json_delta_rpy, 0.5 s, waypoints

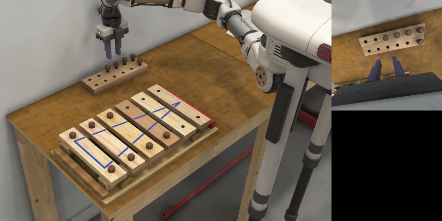R 809 161 140, -1 -1 -100, 0 -100 1, 31. Base. Camera -292 1008 994, 54 -56 -63, -69 -72 4

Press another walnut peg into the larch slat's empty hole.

{"arm": {"position": {"x": 37.6, "y": -8.9, "z": -47.2}, "rotation": {"roll": 0.4, "pitch": -0.9, "yaw": 0.0}}, "base": {"forward": -0.1, "left": 0.1, "turn_left": 0.0}}
